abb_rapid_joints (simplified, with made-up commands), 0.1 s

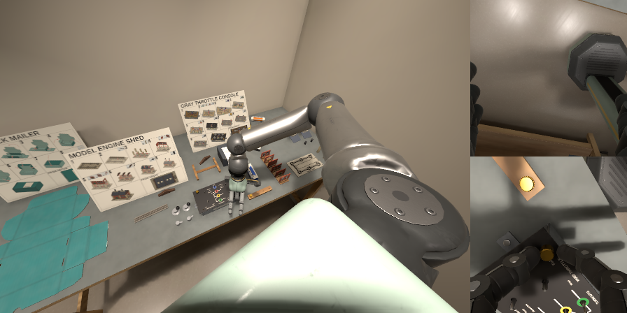R joints 80 52 -110 115 -67 -17 13, 407 -262 57, -1 -2 -100, -74 67 -1, 15, tips 0 -17 144, 23 98 133, 0 16 147, -23 99 132. L joints 12 146 -25 128 -48 37 -146, 317 483 384, 0 0 -100, 0 -100 0, 126, tips 0 76 145, 23 -74 147, 0 -74 147, -23 -74 147. Torso joints 867. Base. Head -34 49. Camera 118 -44 741, 54 -37 -75, -57 -82 0
T_ROB_R: MoveAbsJ [80.4,52.3,-110.5,114.9,-67.4,-17.2,12.6], v10, fine, tool0;
T_ROB_R: g_MoveTo 15.3;
T_ROB_R: Set_thumb [0.0,-17.3,144.3];
T_ROB_R: Set_index [23.0,97.8,132.6];
T_ROB_R: Set_middle [0.0,15.7,147.5];
T_ROB_R: Set_ring [-23.0,99.2,132.3];
T_ROB_L: MoveAbsJ [12.3,145.7,-25.5,128.2,-47.8,37.4,-146.4], v10, fine, tool0;
T_ROB_L: g_MoveTo 126.1;
T_ROB_L: Set_thumb [0.0,75.7,144.9];
T_ROB_L: Set_index [23.0,-74.1,146.5];
T_ROB_L: Set_middle [0.0,-74.1,146.5];
T_ROB_L: Set_ring [-23.0,-74.1,146.5];
Set_torso [866.7];
Set_base [0.0,0.0,0.0];
Set_head [-34.5,48.7];

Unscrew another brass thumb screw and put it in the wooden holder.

T_ROB_R: MoveAbsJ [79.3,52.8,-109.1,114.7,-67.5,-17.6,22.1], v60, fine, tool0;
T_ROB_R: g_MoveTo 1.4;
T_ROB_R: Set_thumb [0.0,-13.8,143.3];
T_ROB_R: Set_index [23.0,100.4,130.5];
T_ROB_R: Set_middle [0.0,7.6,143.8];
T_ROB_R: Set_ring [-23.0,101.0,130.3];
T_ROB_L: MoveAbsJ [12.2,145.6,-25.4,128.1,-47.7,37.4,-146.4], v10, fine, tool0;
Set_base [-0.1,-0.2,0.0];
